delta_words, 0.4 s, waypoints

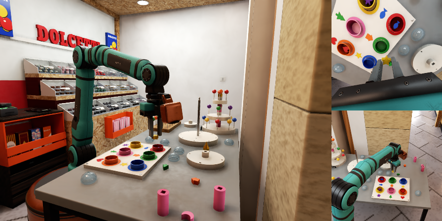R -38 202 730, 1 100 0, 87 -1 49, 25. Camera 1101, 0 15 99, 100 -1 0

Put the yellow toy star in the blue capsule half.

R left 52 down 29 near 67 ccw 20 close 2
